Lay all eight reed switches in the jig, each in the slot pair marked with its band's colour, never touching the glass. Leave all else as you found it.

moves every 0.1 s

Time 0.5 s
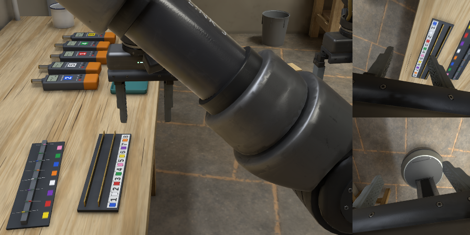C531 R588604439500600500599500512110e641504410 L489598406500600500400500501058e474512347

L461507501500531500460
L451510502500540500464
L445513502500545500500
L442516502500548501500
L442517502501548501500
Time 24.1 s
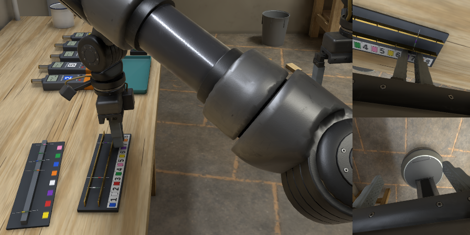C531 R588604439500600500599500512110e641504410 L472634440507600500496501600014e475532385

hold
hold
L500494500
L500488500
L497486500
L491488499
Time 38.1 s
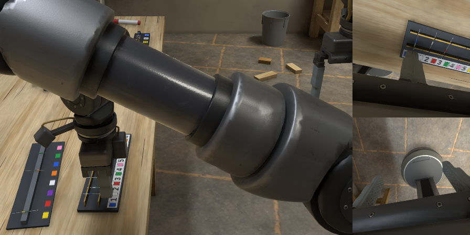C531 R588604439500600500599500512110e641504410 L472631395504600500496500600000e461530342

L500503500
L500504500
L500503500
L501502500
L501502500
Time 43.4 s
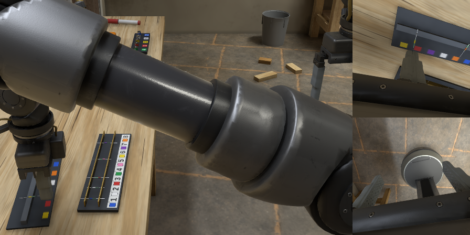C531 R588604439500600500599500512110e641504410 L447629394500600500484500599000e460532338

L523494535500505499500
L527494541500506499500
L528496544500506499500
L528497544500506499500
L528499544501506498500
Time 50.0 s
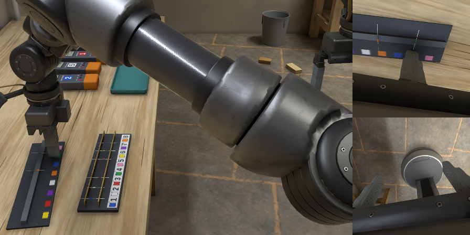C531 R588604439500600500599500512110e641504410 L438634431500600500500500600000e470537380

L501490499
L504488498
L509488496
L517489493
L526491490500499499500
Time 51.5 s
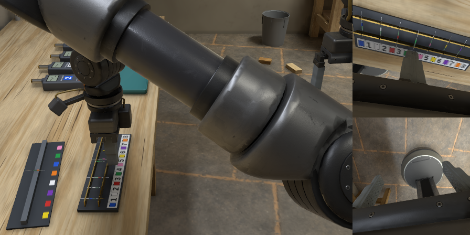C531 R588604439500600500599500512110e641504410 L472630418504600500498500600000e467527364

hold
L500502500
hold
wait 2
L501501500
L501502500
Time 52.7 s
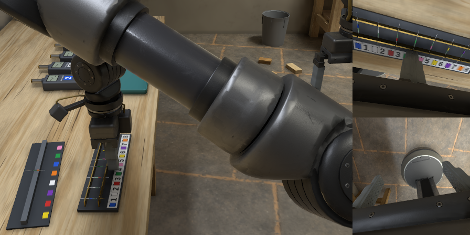C531 R588604439500600500599500512110e641504410 L472633418504600500498500600000e467529365

hold
hold
L500501500
L500502500500500500514
hold
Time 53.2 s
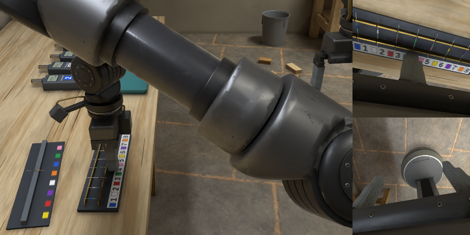C531 R588604439500600500599500512110e641504410 L472634418504600500498500600000e466529365

hold
L501500499
hold
L500500500
hold
hold
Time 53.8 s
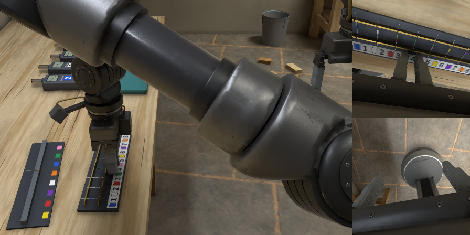C531 R588604439500600500599500512110e641504410 L472634418504600500498500600014e466529365

hold
L501494500
L500488499
L495485499
L489486500
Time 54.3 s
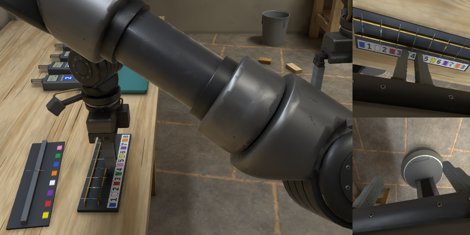C531 R588604439500600500599500512110e641504410 L470629417504600500498500600014e467527363

L478490500500499501500
L468493499500498501500
L457496498500497502500
L452498498
L454501498500498502500
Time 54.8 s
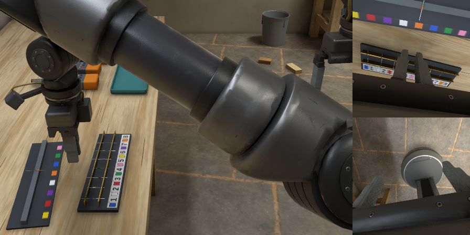C531 R588604439500600500599500512110e641504410 L450626417502600500495500600014e466528362

L461504499500498502500
L473507500
L484509500
L493507499
L498504500500500501500
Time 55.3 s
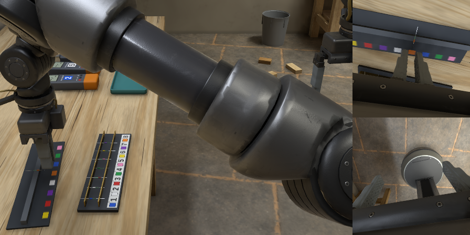C531 R588604439500600500599500512110e641504410 L440630417501600500494500600014e465532365

hold
hold
hold
L501504500
L501508499
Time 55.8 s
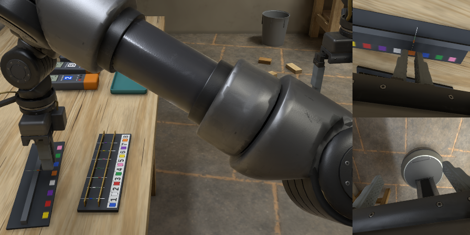C531 R588604439500600500599500512110e641504410 L440631417500600500494500600014e465532365

L500510499
L500508500
L500505500
hold
hold
L500500500500500500486
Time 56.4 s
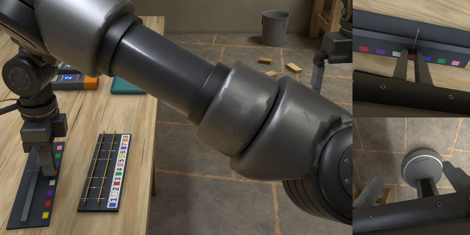C531 R588604439500600500599500512110e641504410 L440634417500600500494500600014e464534366

hold
hold
hold
hold
hold
L501495500
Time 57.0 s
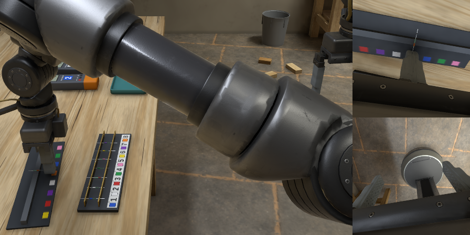C531 R588604439500600500599500512110e641504410 L440634417500600500494500600000e464534366

L501490501
L504488503
L509488507
L517489516500501499500
L524491524500502499500
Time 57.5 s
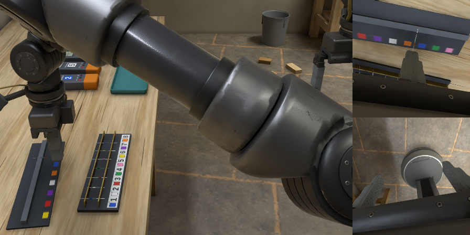C531 R588604439500600500599500512110e641504410 L445629421501600500494500600000e467531367

L532493531500503499500
L537495536500504499500
L539497538500504498500
L538499537500503498500
L534501533500503499500
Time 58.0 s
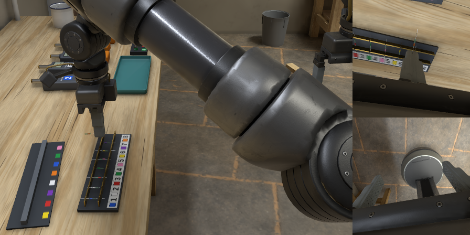C531 R588604439500600500599500512110e641504410 L464627440503600500501500600000e475528382

L529503528500503499500
L520506519
L512508512501501499500
L505508505
L501506501
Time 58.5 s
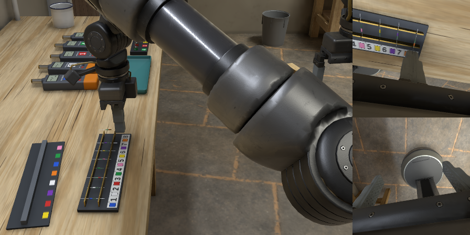C531 R588604439500600500599500512110e641504410 L472631447504600500503500600000e480531391

L500503500
L501501500
hold
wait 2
L500501500
L500503500
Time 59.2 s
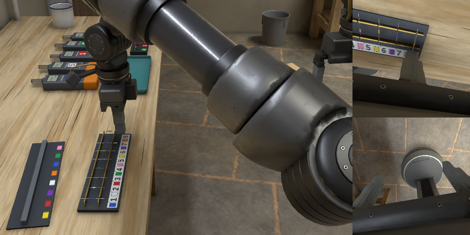C531 R588604439500600500599500512110e641504410 L472631448504600500503500600000e480531391

L500504500
L500503500
L500503500
hold
hold
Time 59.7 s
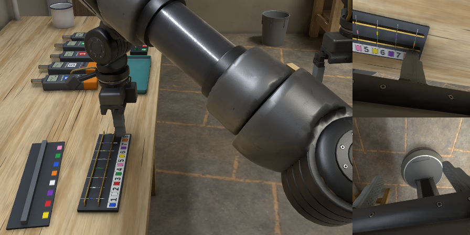C531 R588604439500600500599500512110e641504410 L472633448504600500503500600000e479532391

hold
hold
L500501499
L500503499500500500514
hold
hold
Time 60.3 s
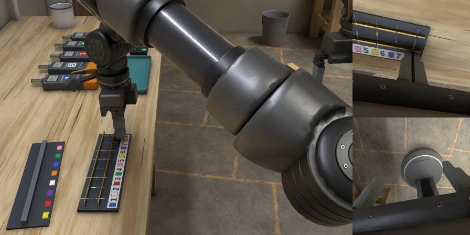C531 R588604439500600500599500512110e641504410 L472634447504600500503500600010e479533391

hold
hold
hold
hold
L500493500
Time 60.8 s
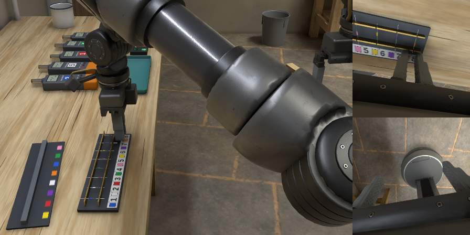C531 R588604439500600500599500512110e641504410 L472634447504600500503500600014e479533391

L500486500
L501475500
L501466500500500500540
L500459500500500500540
L500456500500500500540e507482492
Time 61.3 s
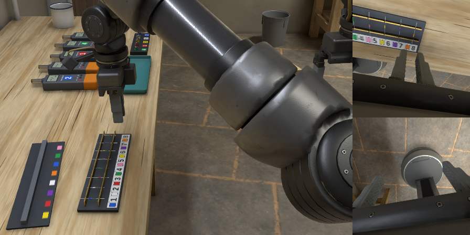C531 R588604439500600500599500512110e641504410 L472620448504600500503499600026e482525388

L500459500500500500535e507485494
L501465500e506488496
L501476500e504493499
L501487500e502498501
L500494500e501500501
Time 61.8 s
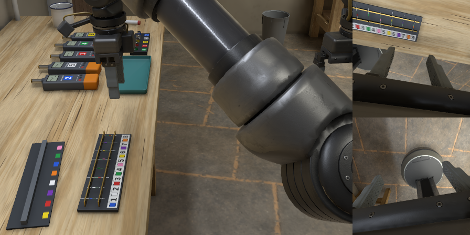C531 R588604439500600500599500512110e641504410 L472604447504600500503499600061e484520385

hold
hold
hold
hold
hold
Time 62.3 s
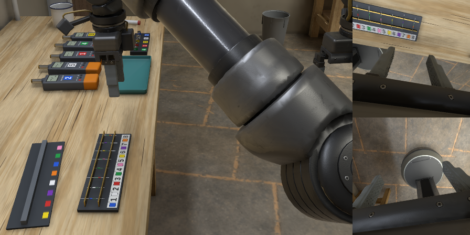C531 R588604439500600500599500512110e641504410 L472604448504600500503500600061e484520386

hold
hold
hold
hold
hold
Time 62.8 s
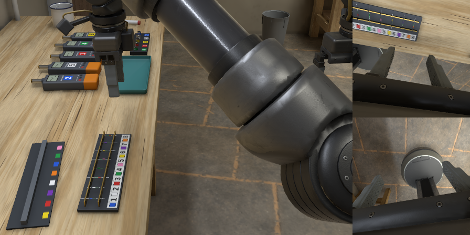C531 R588604439500600500599500512110e641504410 L472604448504600500503500600061e484520386

done
